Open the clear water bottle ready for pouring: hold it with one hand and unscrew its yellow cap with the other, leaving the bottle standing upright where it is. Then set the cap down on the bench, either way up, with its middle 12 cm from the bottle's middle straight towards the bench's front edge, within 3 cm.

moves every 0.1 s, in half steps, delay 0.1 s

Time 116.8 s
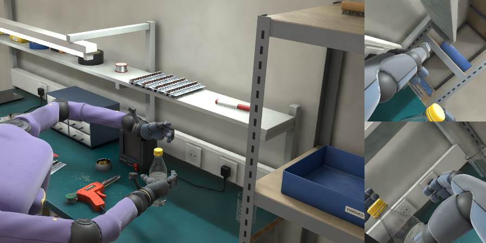C522 R485695614488507599599500512083t517489604i526592607m507592607e440678501 L483675650510505401401500490000t559418567i526422602m507422602e383670703

R496508499e506520500
R494504498e503516499 L499498497
hold
hold
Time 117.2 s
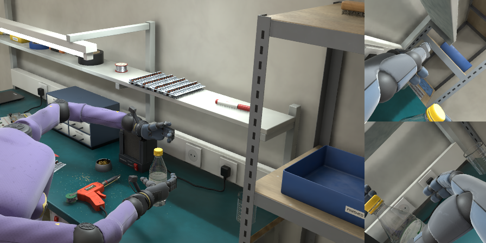C522 R485697614488507599599500512083t517489604i526592607m507592607e441681501 L484675650510505401401500490000t559418567i526422602m507422602e383671704

hold
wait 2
R498514512 L506506481502506501500
R497532528501500498500 L517514461502510501500e540498488
R495534547 L519518443500510500500e547500484
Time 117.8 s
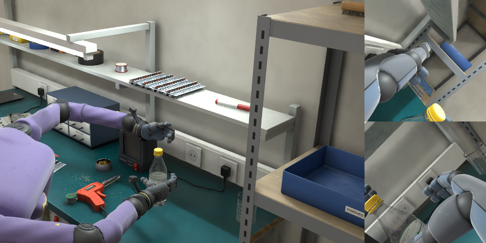C522 R485698615489507599599500511083t517489604i526592607m507592607e441683502 L484675649509505401400500491000t559418567i526422602m507422602e384671703

R492524561 L514510433501508498500
R487512570 L505506428501508498500
R489508570 L501504429500508500500
R490502562 L498500436500508500500
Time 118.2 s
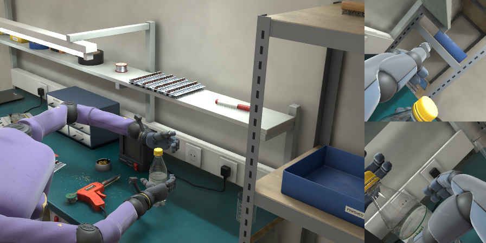C522 R484705628488507599599500512083t517489604i526592607m507592607e438690515 L487679636502505400400500498000t559418567i526422602m507422602e393672700

R490500549 L497498446500506500500e530492487
R492498535 L496498461500506500500
R495498521 L496498473
R497496509 L496498486502502501500
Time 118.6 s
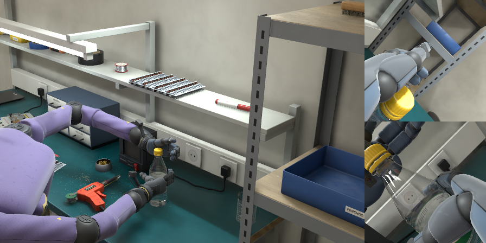C522 R483706640488507599599500512083t517489604i526592607m507592607e434692528 L487679624496505400400500504000t559418567i526422602m507422602e398671698

R495496503
hold
hold
Rt500504501i500495500m500495500 Li500515497m500515497
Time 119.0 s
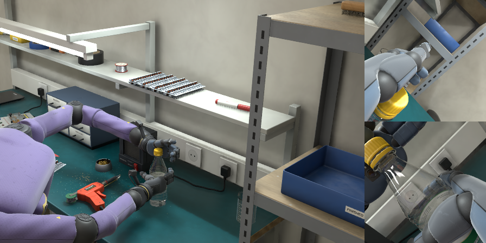C522 R483706641488507599599500512083t517489604i526592607m507592607e433693530 L487680623495506400400500505000t559418567i526422602m507422602e399670697

R497494497
Ri500495500m500495500 Li500515496m500515496
Rt500507501i500495500m500495500 Li500514495m500514495
Ri500495500m500495500 Li500513494m500513494
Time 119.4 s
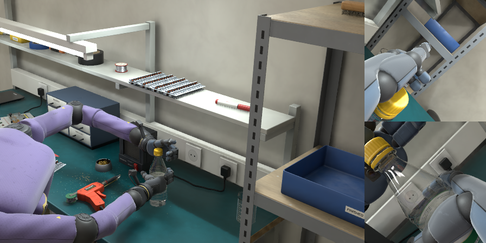C522 R483706641488507599599500512078t517493605i526587607m507587607e433693530 L487680623495506400400500505000t559418567i526438598m507438598e399670697

Rt500505500i500495500m500495500 Li500513493m500513493
Rt500504500i500495500m500495500 Li500511492m500511492
Rt500503500i500495500m500495500 Li500511491m500511491
Rt500504500i500495500m500495500 Li500512490m500512490
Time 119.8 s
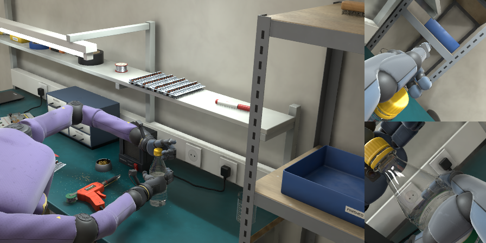C522 R483706641488507599599500512065t517500606i526580607m507580607e433693530 L487680623495506400400500505000t559418567i526454590m507454590e399670698

Rt500504500i500495500m500495500 Li500512489m500512489
Rt500504500i500495500m500495500 Li500512487m500512487
Rt500504500i500495500m500495500 L497498497i500500499m500500499
Rt500504500i500495500m500495500 Lt499500500i500501498m500501498
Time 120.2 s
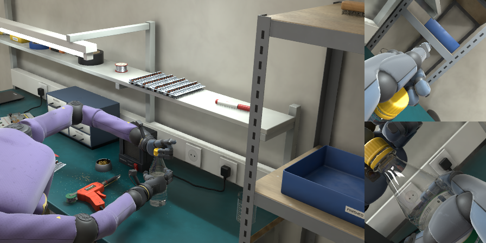C522 R483706641489507599599500512055t517504606i526574607m507574607e433693530 L487680623495506400400500505000t559418567i526468576m507468576e399670698

Ri500495500m500495500 L495496496t498499500i500501496m500501496
Rt500499500i500495500m500501500 L495496496t497499500i500503494m500503494
Rt499500500i500499500m500499500 L495496496t497499500i500503491m500503491
Rt501517499i500489498m500494499 L495496496t497499500i500502490m500502490
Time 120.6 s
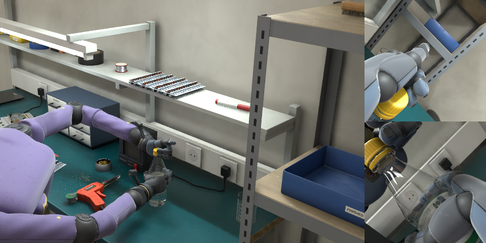C522 R483706641488507599599500512049t517506606i526571607m507571607e433693530 L487680623495506400400500505000t556417567i526469573m507469573e399670698

Rt502535493i500477494m500488498 L495496496t497499499i500502490m500502490e505494497
Rt504544485i500470488m500484496 L495496496t497499499i500501489m500501489e505494497
Rt503537487i500471489m500485496 Lt497499499i500501489m500501489e505498497
R497498497t503535486i500468487m500481495 Li500500489m500500489
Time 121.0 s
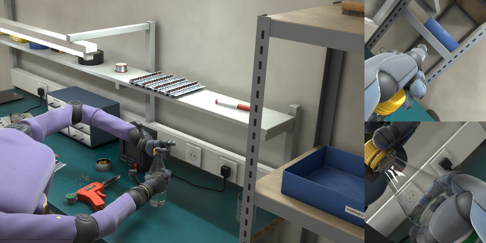C522 R483706641488507599599500512030t518520604i526565605m507565605e433693530 L486680622495506400400500505000t553416567i526473565m507473565e398669698

R497500495t503532488 L499498497500496500500t498499500i500500489m500500489
R497502495i500471488 L503498499500484500500i500500489m500500489
R497504497 L508496501501470498500i500499489m500499489
R497506495 L510496501500464500500i500499489m500499489
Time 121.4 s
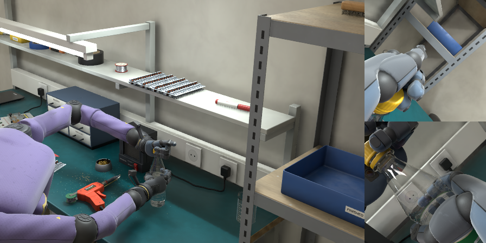C522 R483706641489507599599499511026t518521604i526562605m507562605e433693530 L487679622503506400400500497000t550415566i526477560m507477560e398670698

R497508495 L511498499500466500500m500499489
L511498499500468500500i500498490m500498489
L509498503500466500500m500498489
L509498503500464500500m500498489
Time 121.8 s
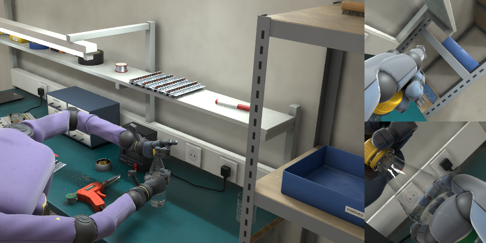C522 R483706641488507599599498512026t518521603i526562605m507562605e433694530 L491680623527506404404500473000t550415566i526478557m507478557e395677699

L509496505500462500500
L509496505500460500500e509562480
L509496505498458499500m500498489e513572473
L508496507498456499500m500497488
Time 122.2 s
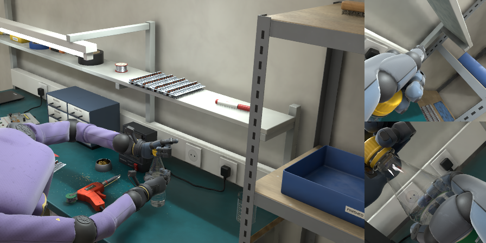C522 R483706641488507599599498512025t518521603i526562605m507562605e432694530 L494680624551506414414500449000t550415566i526479557m507479557e395689697

L508496507500454500500m500497488
L506496506500454500500e531558458
L506496508499454497500
L505496510499454497500
